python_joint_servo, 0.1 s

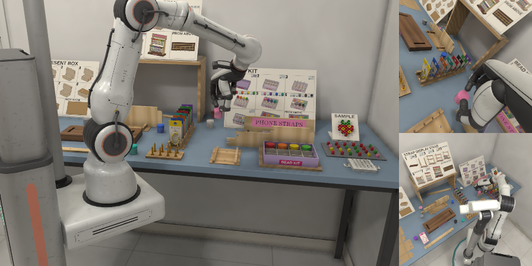R joints 2 11 101 20 81 -120, 563 129 162, -1 6 -100, 21 98 6, 13, tips 24 42 154, 25 89 157, 9 63 92, -14 60 82, -31 58 74. Torso joints 401. Base. Camera -269 -928 543, 54 77 -34, 82 -57 1
arm.servo_j([0.043, 0.185, 1.769, 0.357, 1.415, -2.098])
arm.gripper.move(0.013)
arm.move_thumb(0.024, 0.042, 0.154)
arm.move_index(0.025, 0.089, 0.157)
arm.move_middle(0.009, 0.063, 0.092)
arm.move_ring(-0.014, 0.060, 0.082)
arm.move_little(-0.031, 0.058, 0.074)
torso.move(0.401)
base.move(0.000, 0.000, 0.000)

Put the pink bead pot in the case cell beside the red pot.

arm.servo_j([0.128, 0.277, 1.666, 0.304, 1.491, -2.164])
arm.gripper.move(0.000)
arm.move_thumb(0.025, 0.045, 0.153)
arm.move_index(0.026, 0.086, 0.155)
arm.move_ring(-0.014, 0.060, 0.081)
arm.move_little(-0.030, 0.058, 0.074)
